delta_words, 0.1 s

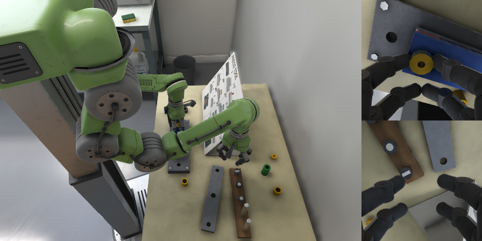R 155 776 458, 0 100 0, -89 0 46, 35, tips 18 -26 146, 18 25 146, -18 25 146, -18 -26 147. L -68 850 670, -7 100 -2, 30 0 -95, 20, tips 19 17 146, 18 -19 147, -18 -7 143, -18 8 143. Base. Camera 927, -4 77 64, 100 5 0

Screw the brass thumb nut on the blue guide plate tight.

R right 0 close 1t500500500i500500500m500500500r500501499 L away 8 cw 28 close 15t500495498i501512496m500499500r500500500 B500500500
